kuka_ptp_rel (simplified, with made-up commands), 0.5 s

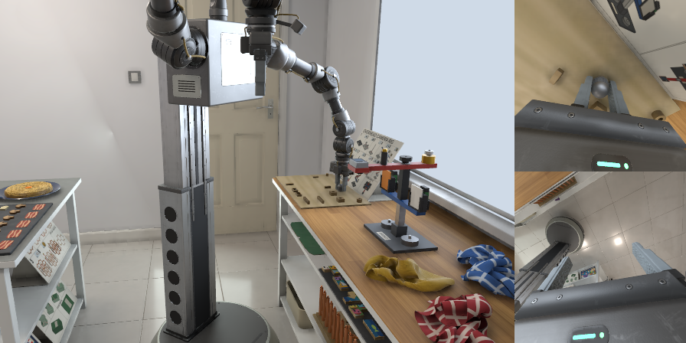R joints -28 138 28 110 -64 34 113, 460 -420 558, 0 0 -100, 48 -88 0, 110. L joints 55 63 -124 71 -23 2 -5, 319 598 27, 0 0 -100, 94 -34 0, 29. Torso joints 928. Base. Camera 955 -1287 629, -48 84 -26, 86 50 0

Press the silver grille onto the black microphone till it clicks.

R: PTP_REL {A1 -0.11, A2 0.08, A3 0.01, A4 -0.15, A5 0.03, A6 0.05, A7 -0.05}
L: PTP_REL {A1 11.30, A2 5.96, A3 1.83, A4 19.89, A5 -12.76, A6 -11.00, A7 -0.58}
L: GRIP(0.0)
